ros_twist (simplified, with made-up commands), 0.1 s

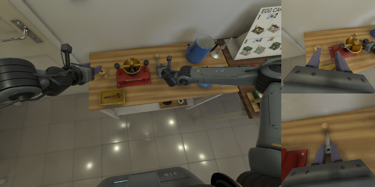R 610 -193 821, 77 6 -64, 7 -100 0, 21. L 513 173 1041, 65 -26 -72, -37 -93 0, 47. Base. Camera 212 -7 1490, 31 -4 -95, -13 -99 0

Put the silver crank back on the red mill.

right_twist: {linear: {x: 0.000, y: -0.001, z: 0.090}, angular: {x: 0.00, y: 0.00, z: 0.00}}
right_gripper: {position: 0.000}
left_twist: {linear: {x: 0.000, y: 0.000, z: 0.000}, angular: {x: 0.00, y: 0.00, z: 0.00}}
left_gripper: {position: 0.047}
cmd_vel: {linear: {x: 0.000, y: 0.000}, angular: {z: 0.00}}
